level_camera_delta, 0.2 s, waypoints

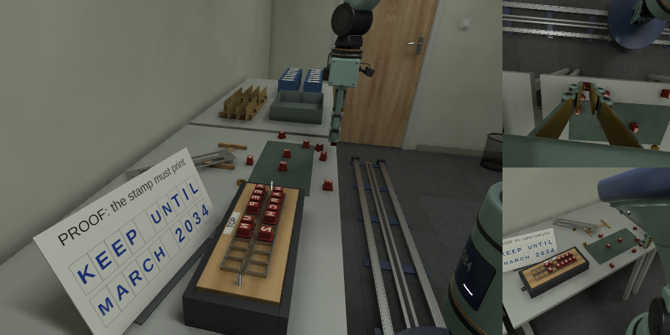R 282 343 980, 0 100 0, -28 0 -96, 18. Base. Camera 413, 1 43 90, 100 -3 0

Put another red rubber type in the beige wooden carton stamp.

R475481452500484499491 B500500500
